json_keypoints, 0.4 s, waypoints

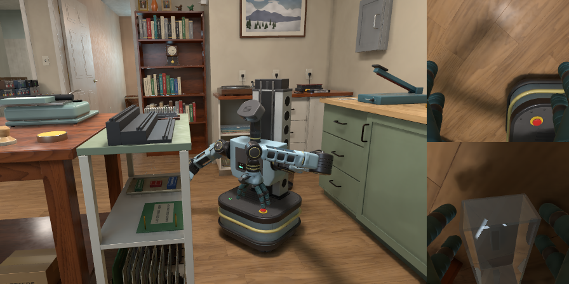R 450 -375 39, 26 -31 -91, 2 95 -32, 79, tips 19 -48 131, 19 48 131, -19 48 131, -19 -48 131. L 438 269 473, 0 0 -100, 0 -100 0, 112, tips 19 66 131, 19 -66 131, -19 -66 131, -19 66 131. Base. Camera 1339 928 1005, -69 -68 -24, -70 72 -2
{"right": {"points": [419.5, -337.8, 148.8, 449.3, -422.5, 55.0, 451.6, -328.5, 23.3], "thumb": [18.6, -47.8, 131.0], "index": [18.6, 47.6, 130.9], "middle": [-18.6, 47.8, 131.0], "ring": [-18.6, -47.7, 130.9]}, "left": {"points": [437.8, 269.1, 592.6, 437.7, 203.3, 472.6, 437.6, 335.0, 472.6], "thumb": [18.6, 66.1, 131.0], "index": [18.6, -66.1, 131.1], "middle": [-18.6, -66.1, 131.1], "ring": [-18.6, 66.1, 131.0]}, "base": [0.0, 0.0, 0.000]}

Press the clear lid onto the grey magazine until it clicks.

{"right": {"points": [421.5, -336.7, 148.6, 451.3, -414.3, 52.7, 452.7, -336.4, 25.6], "thumb": [18.6, -38.8, 131.0], "index": [18.6, 38.6, 130.9], "middle": [-18.6, 39.4, 131.0], "ring": [-18.6, -38.6, 130.9]}, "left": {"points": [437.0, 269.4, 592.8, 437.0, 203.6, 472.8, 437.0, 335.3, 472.8]}, "base": [-0.4, -0.5, 0.001]}
